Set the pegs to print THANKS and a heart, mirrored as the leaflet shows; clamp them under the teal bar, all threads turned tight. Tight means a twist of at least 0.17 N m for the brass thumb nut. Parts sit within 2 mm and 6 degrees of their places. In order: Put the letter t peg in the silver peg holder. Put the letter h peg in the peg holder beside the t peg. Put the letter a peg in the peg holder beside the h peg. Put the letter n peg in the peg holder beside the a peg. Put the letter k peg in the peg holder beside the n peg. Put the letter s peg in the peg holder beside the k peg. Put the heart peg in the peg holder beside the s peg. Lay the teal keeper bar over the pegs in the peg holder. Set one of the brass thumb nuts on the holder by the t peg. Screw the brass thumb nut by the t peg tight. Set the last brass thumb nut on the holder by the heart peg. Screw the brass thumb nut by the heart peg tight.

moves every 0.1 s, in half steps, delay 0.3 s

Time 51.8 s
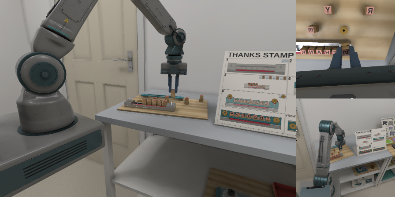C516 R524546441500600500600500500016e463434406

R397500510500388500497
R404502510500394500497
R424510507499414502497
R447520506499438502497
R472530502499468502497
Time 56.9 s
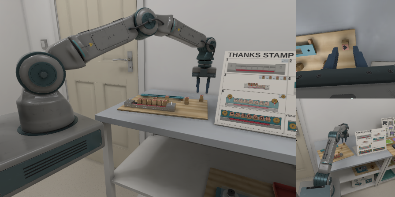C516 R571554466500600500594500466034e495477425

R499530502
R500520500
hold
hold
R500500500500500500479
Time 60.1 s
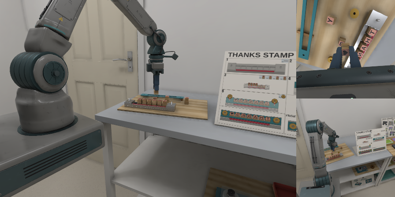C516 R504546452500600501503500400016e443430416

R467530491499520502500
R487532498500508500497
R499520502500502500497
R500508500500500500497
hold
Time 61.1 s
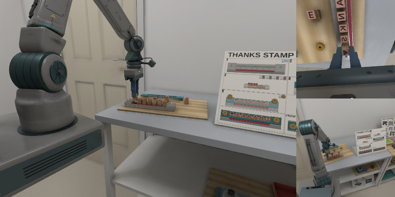C516 R485552448500600500469500405016e436428415

R500500500500500500497
R500500500500500500497
R500500500500500500497
R500502500500500500497
R502504501500502500497
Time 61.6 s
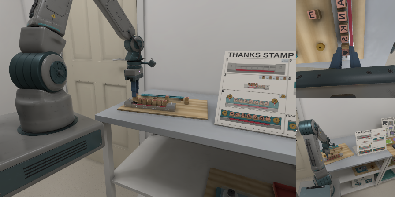C516 R486553448500600500470500405016e436428415

R502508501500502500497
R500512500500500500497
R500516500500500500497
R500518500500500500497
R500518500500500500497
R501516498500500500506
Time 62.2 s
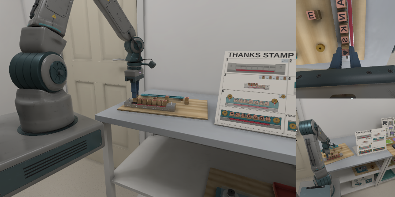C516 R486554448500600500469500405016e437429417

R501510498
hold
hold
R500500500500500500510
hold
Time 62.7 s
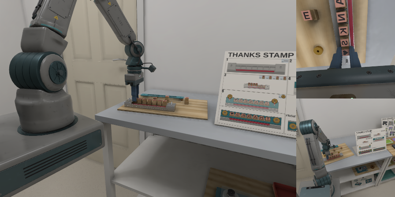C516 R486558448500600500469500405016e439431419

hold
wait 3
R502478501500496500500
R507460505500486500526
R515460513500462500500
R525480523500438500500
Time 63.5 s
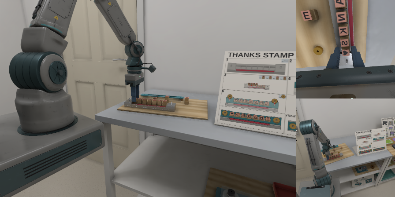C516 R486558448500600500469500405026e438430418

R537494534500412500500
R544498538500396500500e536516518
R547500541501388498500e541520519
R546500542500388500500
R546500542500388500500
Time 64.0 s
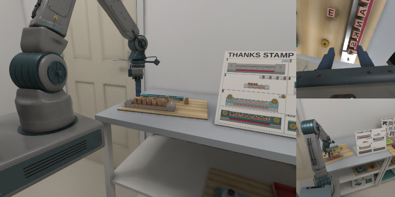C516 R492551453500600500518500402052e443431417

R546500542501386498500
R546500542503386500500
R547500541503386500500
R547500541500386500500
R547500541501386498500
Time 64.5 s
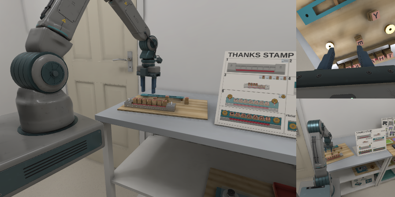C516 R504552463500600500591500460052e454436420

R546502542501388498500
R547506541501388498500
R543512540500392500500
R541514536502400501500
R532510528503424500500
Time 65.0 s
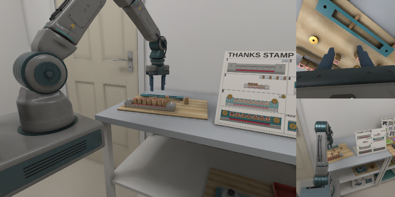C516 R516552473500600500585500553052e468443421

R522504518501448498500e518518506
R509500509501474498500
R502500504
hold
hold
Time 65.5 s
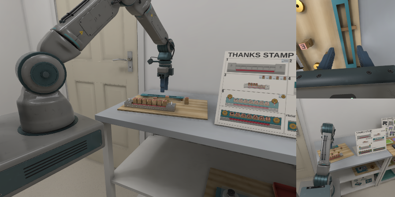C516 R524554480500600500532500595052e476450422

hold
R500508500500500500500
R499518502
R499534502
R499540502
R500538500
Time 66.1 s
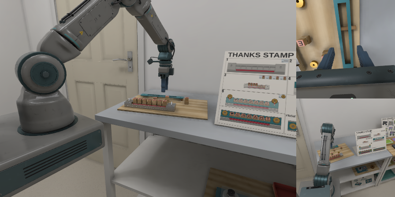C516 R524555480500600500531500595052e477451422

R500528500
hold
R500504500
hold
R500500500500498500475
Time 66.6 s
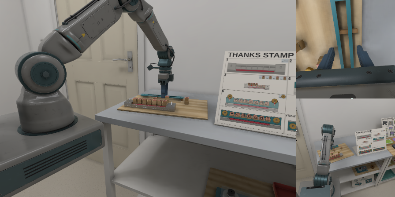C516 R524563481500600500531500595052e479454424

hold
R501500498500500500500
hold
R500500500
R500500500500500500493
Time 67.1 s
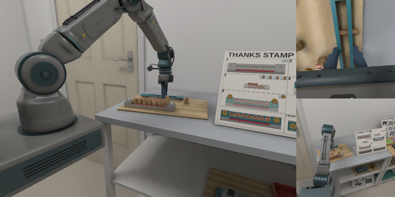C516 R524563481500600500530500595033e479454424

R500500500500500500504
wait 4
R500476500
R498452499
R494434488
R486438468
R475458438
R464482413
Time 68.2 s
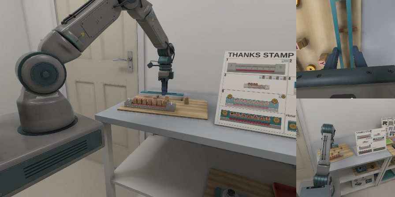C516 R523556480500600500531500595033e476450422

R456498393
R453502386
R453504386
R456508395
R467516422499500502500
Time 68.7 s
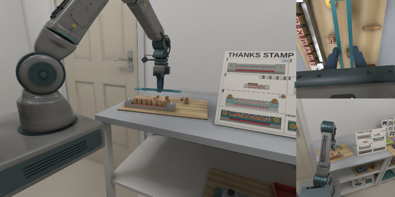C516 R514551459500600500531500595033e468437408

R479520451
R492516477
hold
hold
hold
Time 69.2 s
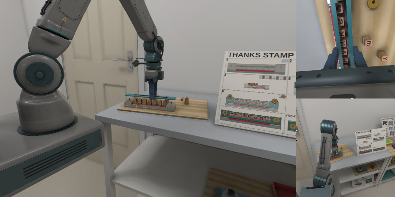C516 R506554441500600500531500595033e463431399

R498504499
R498508499
R498510499
R500510500
R500508500
R500508500
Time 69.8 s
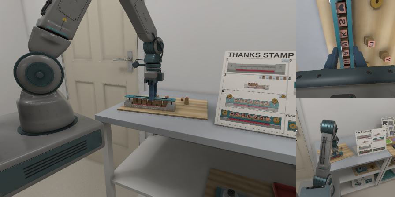C516 R506555441499600500531500595033e464432400

hold
hold
hold
hold
hold
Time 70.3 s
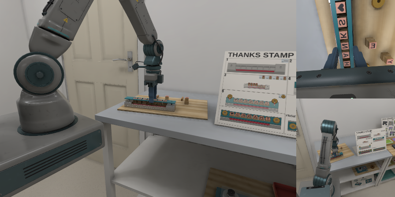C516 R506557441499600500531500595033e465432401

R500502500
R500506500
R500510500
R500512500
R500510500
R500508500
R500502500500500500513
